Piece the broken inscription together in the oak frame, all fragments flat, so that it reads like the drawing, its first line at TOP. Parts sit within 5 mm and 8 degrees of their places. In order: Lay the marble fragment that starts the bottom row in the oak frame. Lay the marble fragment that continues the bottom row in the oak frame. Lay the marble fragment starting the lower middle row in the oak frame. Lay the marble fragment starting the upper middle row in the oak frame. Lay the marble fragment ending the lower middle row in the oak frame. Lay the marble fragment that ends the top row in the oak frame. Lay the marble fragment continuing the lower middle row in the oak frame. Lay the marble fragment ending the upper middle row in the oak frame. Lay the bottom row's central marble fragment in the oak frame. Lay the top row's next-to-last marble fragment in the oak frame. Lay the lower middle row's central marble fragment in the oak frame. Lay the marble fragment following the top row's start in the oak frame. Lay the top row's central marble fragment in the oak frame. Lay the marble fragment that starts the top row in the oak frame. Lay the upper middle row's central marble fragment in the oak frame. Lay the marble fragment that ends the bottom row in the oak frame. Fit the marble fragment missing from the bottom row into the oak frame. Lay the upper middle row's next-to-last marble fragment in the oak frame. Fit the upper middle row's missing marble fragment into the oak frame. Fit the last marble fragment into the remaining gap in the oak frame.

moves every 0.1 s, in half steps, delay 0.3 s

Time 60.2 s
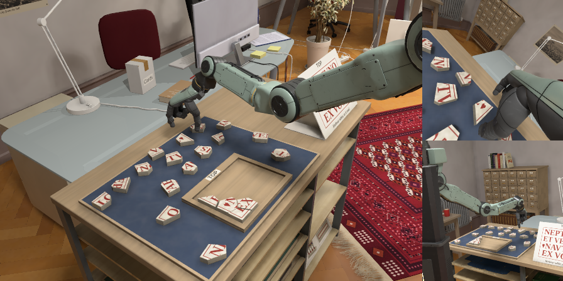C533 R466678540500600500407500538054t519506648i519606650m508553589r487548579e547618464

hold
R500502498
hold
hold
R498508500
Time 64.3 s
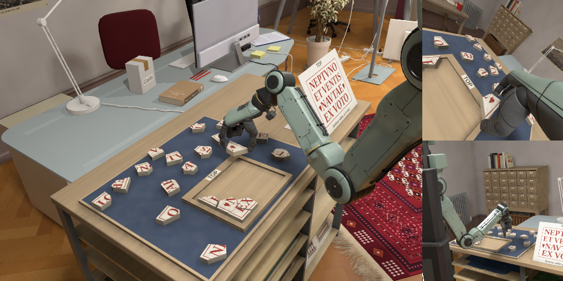C533 R515677501499600501403498526042t519515649i519599650m508554576r487552568e578659432

R544518463499496498500
R523520483
R507514496
R500506500
R500502500
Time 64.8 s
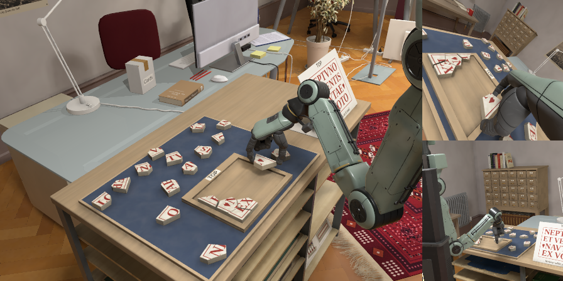C533 R534680486500600501402499520042t519515649i519599650m508554576r487552568e590664415

hold
hold
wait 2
R500502500
R500504500499500498500
R500510498
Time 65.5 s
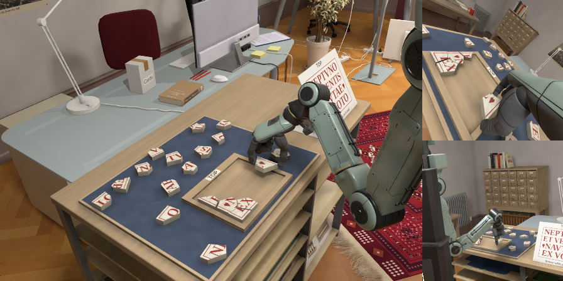C533 R534681486500600500402500520042t519515649i519599650m508554576r487552568e590665414

R500516500
R502518500
R502514500
R502510500
R501506502
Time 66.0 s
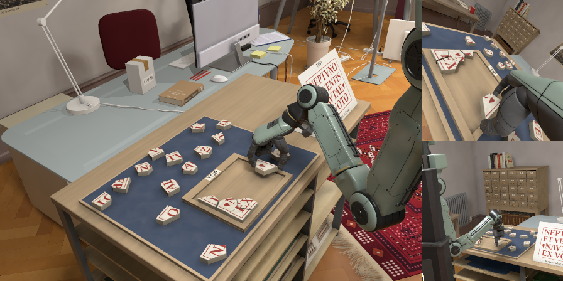C533 R535684486502600500402502520042t519515649i519599650m508554576r487552568e590665413

R501504502
R500502500
hold
hold
hold
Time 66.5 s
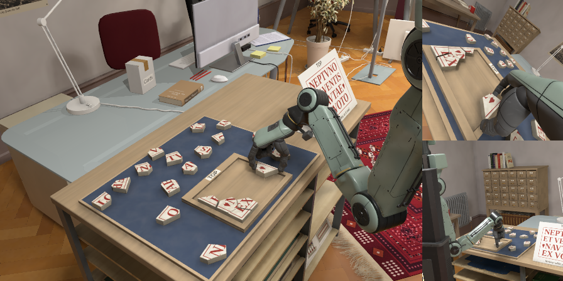C533 R535687487501600500402501520042t519515649i519599650m508554576r487552568e591665412

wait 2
R500502500t500510499i501490499
Rt501500500i500499500
Rt500499500i500501500
hold
Rt499500500i500501500
Rt500499500i500501500
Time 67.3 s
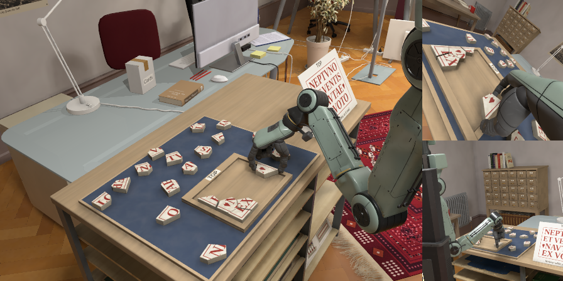C533 R535687487501600500402501520043t519514649i519599650m508554576r487552568e591665412

R500494500t500497500i500503500
R500488502t500502500i500498500m500499514r500496512
R494476509500502500500t500505500i500495500
R484466523500508500500
R462468555500518500500t500505500i500495500
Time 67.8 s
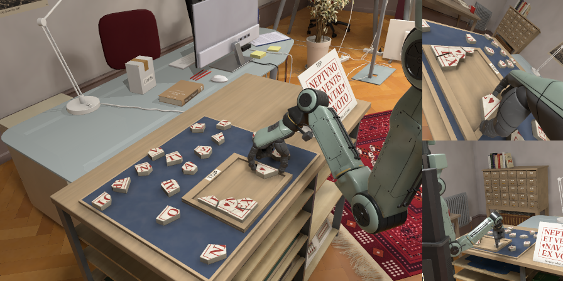C533 R535687487501600500402501520047t519512649i519602650m508554576r487552568e591665412

R442478585500528500500t499500500i500499500
R428490602500534502500t500507500i501493500m500500499r500500499
R422496609501538502500t500501500i500499500m499500500r500500501
R424500611504540501500i500498500m500499500
R424500609504538501500t500499500m500500501r500500501
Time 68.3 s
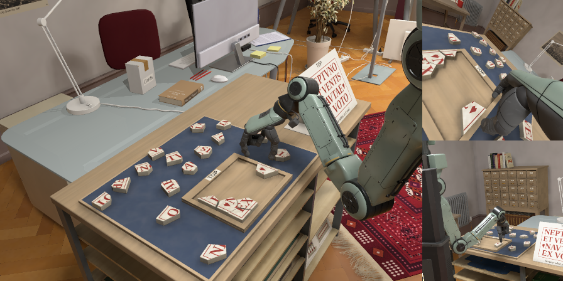C533 R527679498501600499406502533038t519517649i519596650m508553590r487548579e585662423

R422500609503538503500
R427502604503536503500t500501500
R446508579504528501500
R463512551504518501500
R482512524504510501500
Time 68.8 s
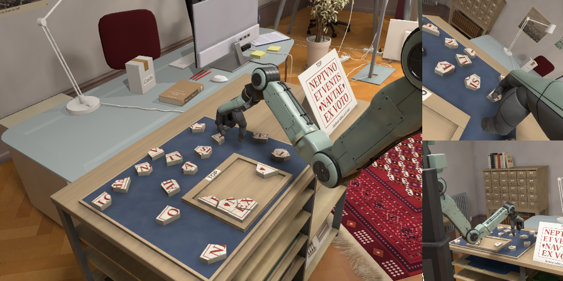C533 R506679528500600498423501564035t519519649i520593650m508552590r487548580e571652443

R496508507
hold
hold
hold
hold
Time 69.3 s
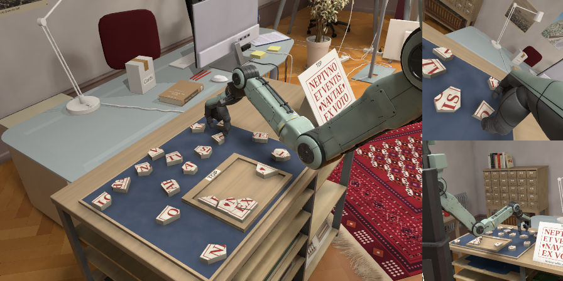C533 R496681541500600499434501575034t519519649i520593650m508553590r487548580e564645451

hold
R500508500
R500518500
R500526500
R500528500t500502500i500499500
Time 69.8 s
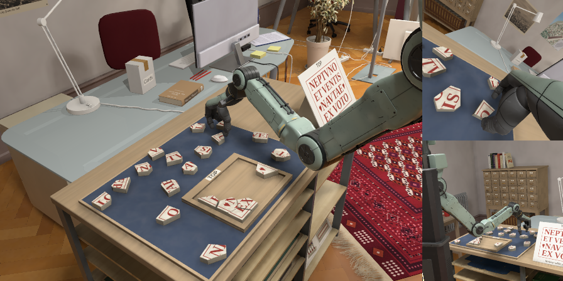C533 R497682541500600500434500575034t519519649i520593650m508553590r487548580e564645450

R500524500t500501500
R500518498t500505500i500495500m500500498r500500498
R500512498t500501500i500499500m500500499r500500499
R500506500t500504500i500496500
Rt500506500i500494500m500500501r500500501
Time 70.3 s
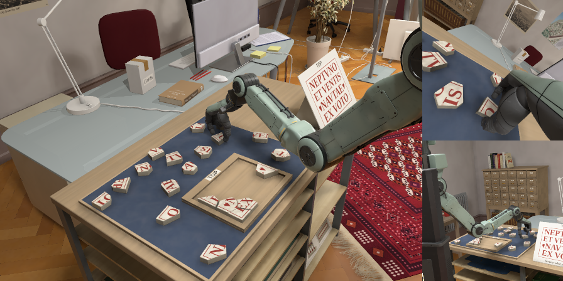C533 R497689541500600500434500575033t519520649i520593650m508553590r487548580e564646450

R500500500t500509500i500491500
Rt500502500i500496500
Rt501505499i501495499m500500499r500500499
Rt501512497i502488497m500500496r500500496
Rt501517496i502484496
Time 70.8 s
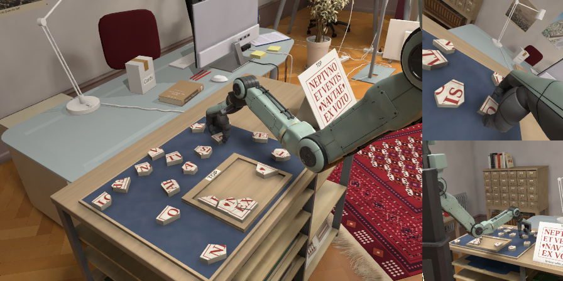C533 R497690541500600500434500575023t519527649i520586650m508552589r487548580e565646449

Rm500500496r500500496
Rt501518496i502483496m500500496r500500497
Rm500500496r500500497
R500494500m500500496r500501497
R500488500m500500496r500501497
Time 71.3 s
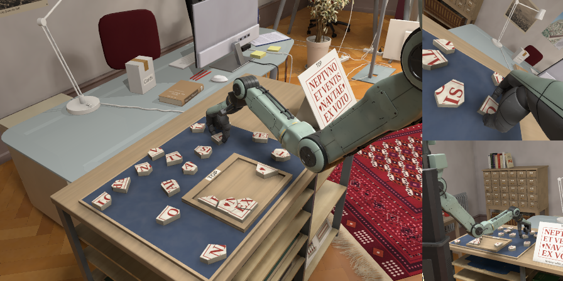C533 R497690541500600500434500575021t519528648i520584650m508552585r487548575e565646449

R500472500
R501460496500502500500m500500497r500501497
R506454483500514500500
R512456466500528500500m500501498r500501497
R521472446500546500500
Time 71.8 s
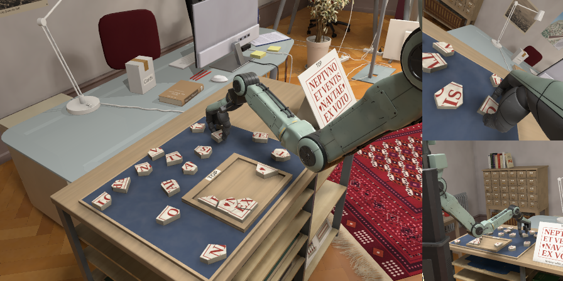C533 R497686541500600500434500575021t519528648i520584650m508553579r487549571e564646449

R529486431500560500500t502517496m500501498r500502499
R532494421500568498500
R532498417499572498500
R535502414499574498500
R536506410499576498500
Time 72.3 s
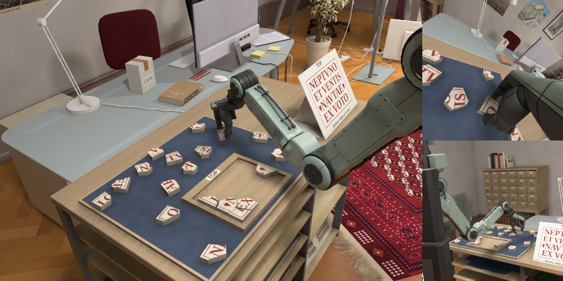C533 R502678528499600501469499595022t519528648i520584650m508554576r487551568e565652439

R536508412499574498500
R527512430499560498500
R520518453499542498500
R510516476497522497500
R504508493
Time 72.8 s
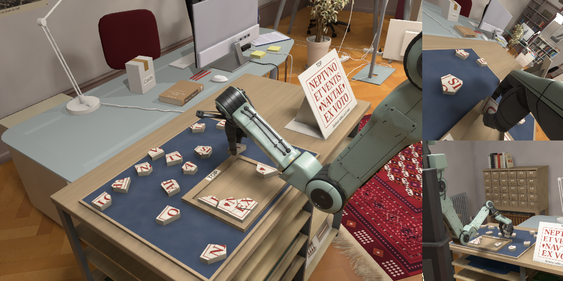C533 R512679504499600501536499593022t519528648i520584650m508554575r487552568e565658424

R500502500
hold
hold
hold
hold
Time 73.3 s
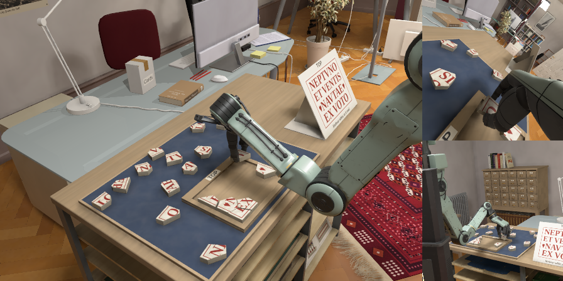C533 R514681500501600500549500587022t519528648i520584650m508554575r487552568e565658422

R500502500
R500506498
R500512498502498500500
R500516500
R500516500500500500500
R500514502
R501510504
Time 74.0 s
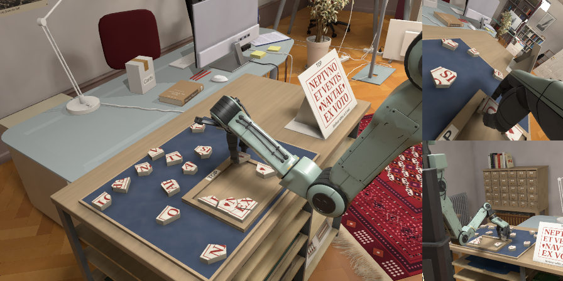C533 R514684500500600501548499588022t519528648i520584650m508554575r487552568e565658422

R501504504
R499502504
hold
R500502500
hold
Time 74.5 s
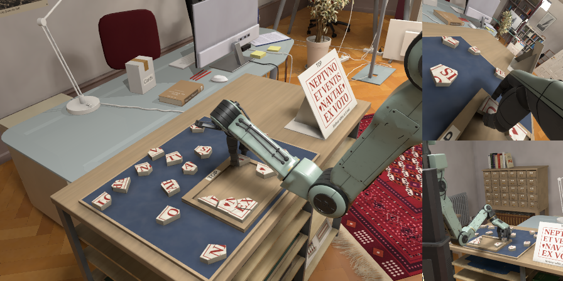C533 R514686501500600500548499588022t519528648i520584650m508554575r487552568e566659421

hold
hold
hold
hold
hold
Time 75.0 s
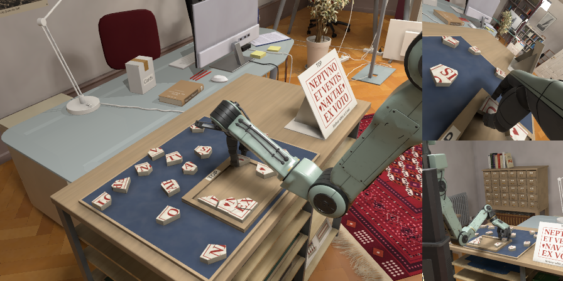C533 R514687501501600500548499588022t519528648i520584650m508554575r487552568e566659421

R500500500t501509498i501491498
R500502500t500501500i500499500
Rt500499500i500501500
hold
Rt500499500i500501500
R500498500i500501500
R500494500t500498500i500502500
